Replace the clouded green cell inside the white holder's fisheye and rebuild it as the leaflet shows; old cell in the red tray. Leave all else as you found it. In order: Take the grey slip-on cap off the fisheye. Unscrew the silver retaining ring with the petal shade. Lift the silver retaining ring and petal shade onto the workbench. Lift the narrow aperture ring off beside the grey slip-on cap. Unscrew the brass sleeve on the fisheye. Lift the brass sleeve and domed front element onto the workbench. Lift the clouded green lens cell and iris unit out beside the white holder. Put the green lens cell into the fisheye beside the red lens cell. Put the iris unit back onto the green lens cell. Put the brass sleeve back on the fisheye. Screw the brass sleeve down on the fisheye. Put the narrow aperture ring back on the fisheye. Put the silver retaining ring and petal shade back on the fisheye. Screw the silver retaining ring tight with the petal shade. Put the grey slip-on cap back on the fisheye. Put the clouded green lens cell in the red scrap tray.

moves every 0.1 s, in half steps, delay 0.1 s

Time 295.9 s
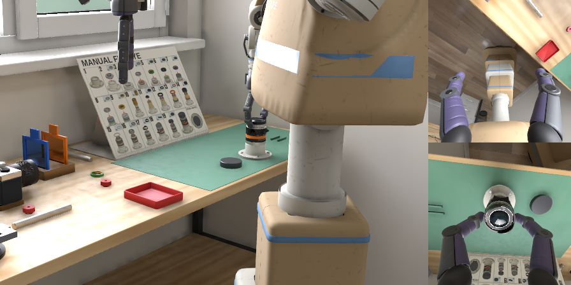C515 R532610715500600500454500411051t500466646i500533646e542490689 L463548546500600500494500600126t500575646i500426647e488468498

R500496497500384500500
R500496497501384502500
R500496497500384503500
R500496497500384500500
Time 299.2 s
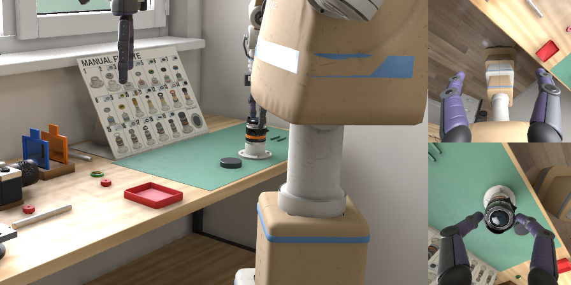C515 R531610716501600500512500401059t500462646i500538647e539489689 L463548546500600500494500600126t500575646i500426647e488468498

R502498499500612500500
R502498499500610500500
R502496499500612500500
R502496499500612500500
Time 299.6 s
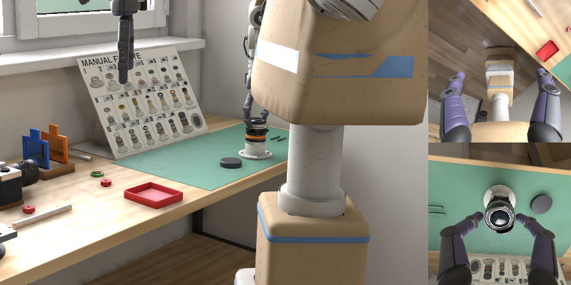C515 R532610716501600499437500423059t500462646i500538647e541489689 L463548546500600500494500600126t500575646i500426647e488468498

R502496499500612500500
R502498499500612500500
R503496498500612500500
R503496498500612500500
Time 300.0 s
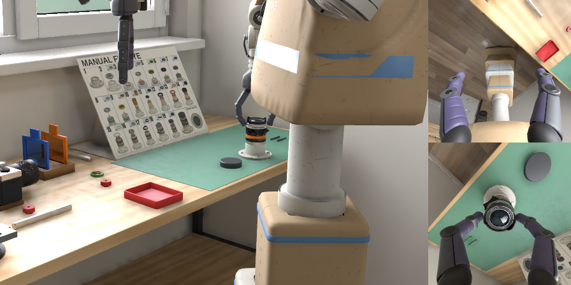C515 R532610716500600499400500492059t500462646i500538647e544490689 L463548546500600500494500600126t500575646i500426647e488468498

R503496498500610500500
R502498499500604500500t500505500i500495500
R500498497500568500500
Rt500505500i500495500
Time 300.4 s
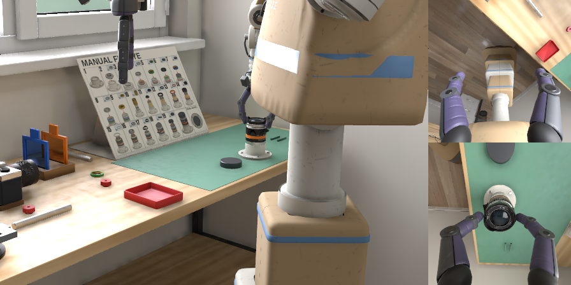C515 R532610716500600499424500565058t500463646i500537647e547491689 L463548546500600500494500600126t500575646i500426647e488468498

Rt500501500i500499500
R502496499500490500500t500504499i500494499
R502496499500454500500t500507499i500489498
R502496499500414500500t500509498i500486497
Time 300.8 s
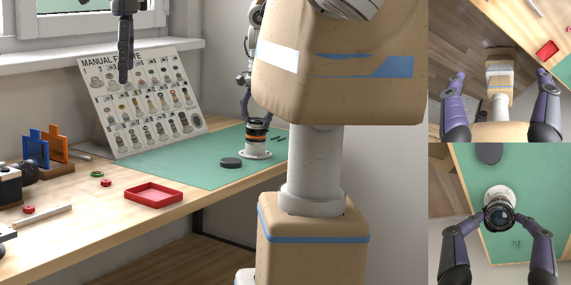C515 R531610716500600499430500572052t500465646i500534647e547491689 L463548546500600500494500600126t500575646i500426647e488468498

R503496498500392500500
R503496498500388500500t500510498i500486497
R503496498501388502500
R502496499501390502500
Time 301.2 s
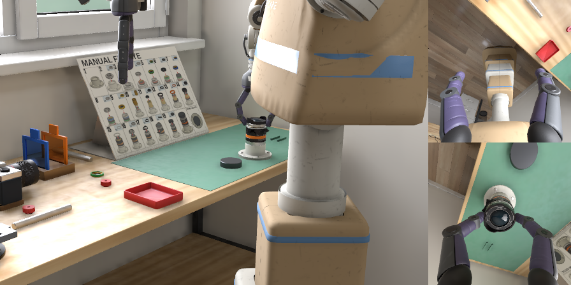C515 R531610716501600499401501510050t500466646i500533646e544490689 L463548546500600500494500600126t500575646i500426647e488468498

R502496499500390500500
R502496499500390500500
R503496498500388500500
R503496498500388500500
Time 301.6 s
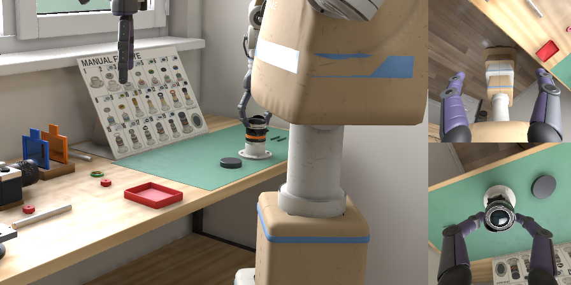C515 R531610716501600499423500436050t500467646i500533646e541490689 L463548546500600500494500600126t500575646i500426647e488468498

R503496498502390499500
R503496498501390502500
R502496499500388500500
R502496499500386500500
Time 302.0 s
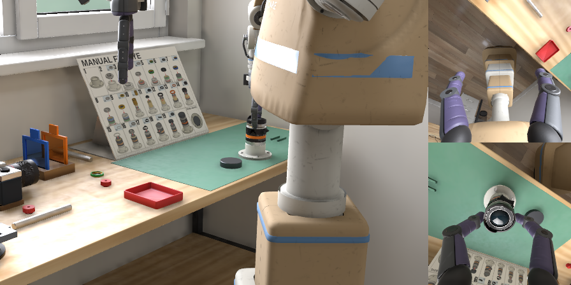C515 R531610716501600500492500400050t500466646i500533646e538489689 L463548546500600500494500600126t500575646i500426647e488468498

R503496498500388500500
R502496499501388502500
R502496499501390502500
R502496499500388500500
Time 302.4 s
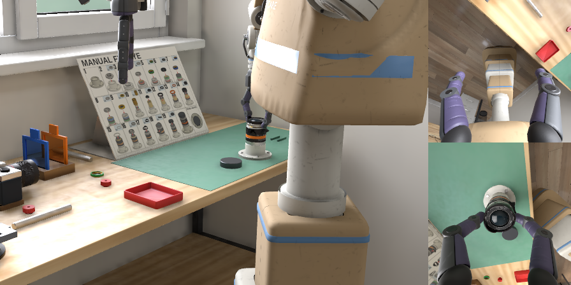C515 R531610716501600500566500425050t500467646i500533646e535488689 L463548546500600500494500600126t500575646i500426647e488468498

R502496499500388500500
R502496499500388500500
R503496498501390502500
R503496498501386502500
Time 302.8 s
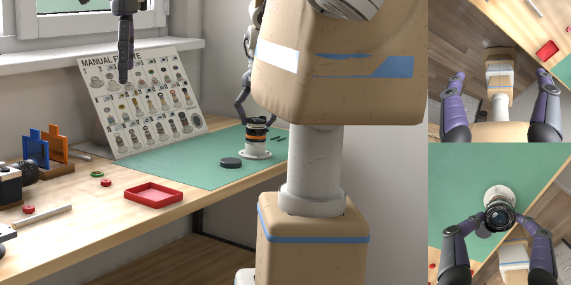C515 R531610716500600500600500495050t500467646i500533646e532488689 L463548546500600500494500600126t500575646i500426647e488468498

R502496499500386500500
R502496499500394500500t500507499i500489498
R502496499500432500500t500502500i500496500
Rt500499500i500501500
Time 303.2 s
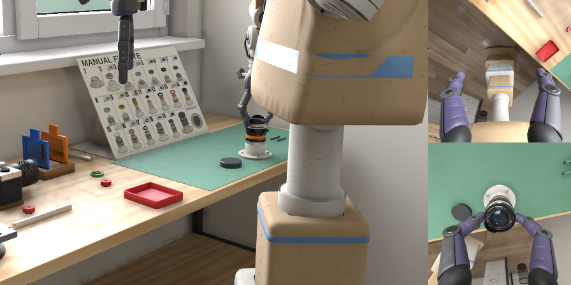C515 R532610716500600500574500567050t500466646i500533646e529489688 L463548546500600500494500600126t500575646i500426647e488468498

Rt500497500i500503500
Rt500496500i500504500
hold
R502496496
